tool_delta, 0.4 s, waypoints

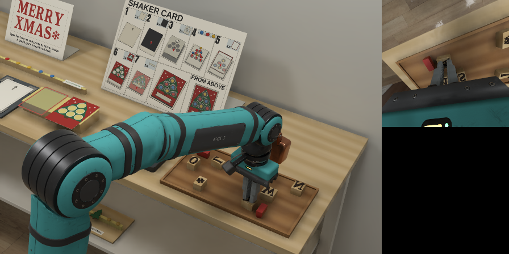R 193 1080 1179, 0 100 0, -78 0 62, 10. Camera 1923, 2 59 80, 100 -4 0

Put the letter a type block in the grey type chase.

R500503494500500500529
